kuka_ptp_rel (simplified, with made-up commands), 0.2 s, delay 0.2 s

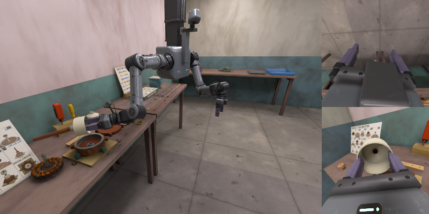R joints -53 106 -16 75 -83 -38 54, 62 -885 1002, -59 -81 -9, -81 59 0, 71. L joints 25 -10 -41 89 21 -115 26, 463 -44 874, 0 0 -100, 7 -100 0, 94. Torso joints 413. Base. Camera 810 -1155 1374, -60 70 -38, 77 64 -3

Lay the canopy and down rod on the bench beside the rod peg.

R: PTP_REL {A1 -1.17, A2 3.40, A3 -2.96, A4 5.72, A5 0.17, A6 5.52, A7 6.55}
R: GRIP(93.9)
L: PTP_REL {A1 -0.11, A2 0.02, A3 -0.01, A4 -0.08, A5 0.01, A6 0.17, A7 -0.02}
SET_torso({t1 1.3})
